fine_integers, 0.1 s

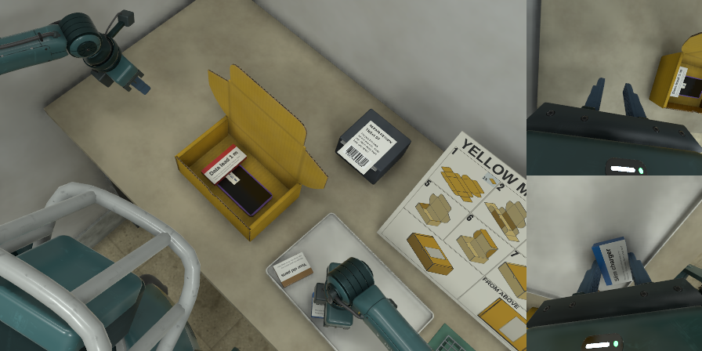R 317 -260 19, -1 0 -100, -94 -35 1, 47. L 529 308 140, 30 -18 -94, -32 -94 8, 34. Base. Camera 63 -200 1072, 39 17 -91, 46 -89 3
31671,-26016,1911,25759,-17837,-145,4690,52878,30825,13975,29325,-4630,4903,3378,0,0,0

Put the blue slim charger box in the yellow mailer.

31752,-25859,4031,25727,-17892,-138,3587,52872,30831,13985,29326,-4629,4906,3377,4,-3,-2
